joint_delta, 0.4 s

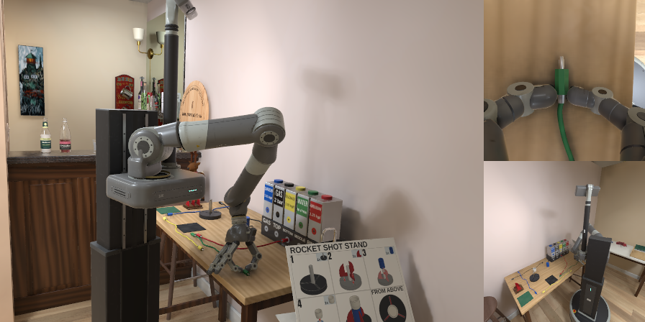R joints -34 74 42 128 99 -79 108, 234 292 7, 37 -20 -91, -30 -95 8, 10, tips 0 -20 158, 30 125 157, 0 13 161, -30 124 157. Torso joints 911. Base. Camera 1119 -687 622, -68 72 -15, 72 69 5

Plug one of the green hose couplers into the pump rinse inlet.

R499502498498502500497490t500517489i500488509m500472479r500488509 B500500500
